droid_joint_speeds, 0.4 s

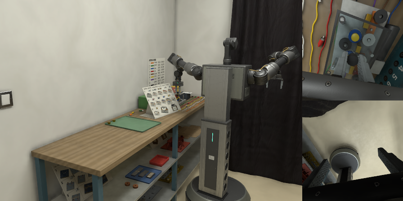R joints 123 28 -121 90 -75 29 148, 568 -272 256, 0 0 -100, 0 -100 0, 110. L joints -38 115 8 83 -60 23 114, 410 672 132, 0 0 -100, -25 97 0, 23. Torso joints 759. Base. Camera -1971 -733 612, 78 59 -20, 60 -80 0

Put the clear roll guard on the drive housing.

[0.00, -0.01, 0.00, -0.01, 0.00, 0.00, 0.00, 0.00, -0.09, 0.01, 0.04, -0.05, 0.03, 0.03, 0.10, 1.00, 0.000, 0.000, 0.000, 0.000]
